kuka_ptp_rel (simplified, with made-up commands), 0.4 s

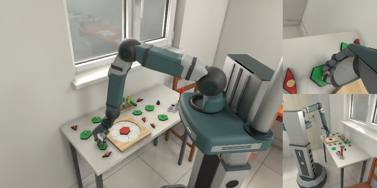R joints 26 71 100 -16 0, 510 -201 27, -19 9 -98, 88 -43 -21, 6, tips 15 36 124, 24 56 126, 7 57 125. Torso joints 791. Base. Camera 418 620 859, -13 -84 -52, -99 12 4

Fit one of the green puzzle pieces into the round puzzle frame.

PTP_REL {A1 0.35, A2 -1.05, A3 0.41, A4 1.63, A5 3.19}
GRIP(0.0)
SET_index({index_x 0.4, index_y -0.9, index_z 0.5})
